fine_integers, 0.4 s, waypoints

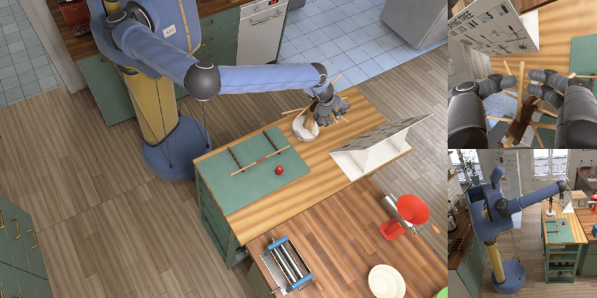R 968 113 1202, 27 39 -88, -51 -72 -47, 17, tips 0 -21 159, 15 19 160, -15 19 161. Base. Camera 1076 -909 2419, -28 42 -86, 80 60 3
96796,11266,120177,-25378,8044,-2006,1749,0,-2137,15886,1517,1857,16032,-1517,1867,16069,0,0,0

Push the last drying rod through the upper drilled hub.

96469,10780,121215,-25378,8043,-2008,1810,0,-2094,15815,1517,1999,16037,-1517,1957,15978,2,5,-1
